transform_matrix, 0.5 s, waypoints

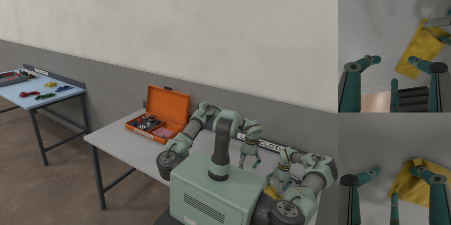R 611 -133 16, 0 1 -100, -72 70 0, 78, tips 0 -45 146, 40 23 146, -43 25 147. L 550 47 140, 0 0 -100, 31 -95 0, 69, tips 0 42 146, 37 -21 146, -37 -22 147. Base. Camera -548 -226 966, 72 54 -43, 60 -80 1
right matrix: -0.696 -0.718 0.002 0.611 -0.718 0.696 0.007 -0.133 -0.007 0.003 -1.000 0.016; gripper: 0.078; thumb: 0.000 -0.045 0.146; index: 0.040 0.023 0.146; middle: -0.043 0.025 0.147
left matrix: 0.951 0.309 -0.001 0.550 0.309 -0.951 0.004 0.047 0.001 -0.004 -1.000 0.140; gripper: 0.069; thumb: 0.000 0.042 0.146; index: 0.037 -0.021 0.146; middle: -0.037 -0.022 0.147
base: 0.000 0.000 0.000

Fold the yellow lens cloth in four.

right matrix: -0.711 -0.704 0.001 0.616 -0.703 0.711 0.007 -0.133 -0.006 0.005 -1.000 0.015; gripper: 0.084; thumb: 0.000 -0.049 0.146; index: 0.046 0.026 0.147
left gripper: 0.070; thumb: 0.000 0.043 0.146; index: 0.037 -0.022 0.146
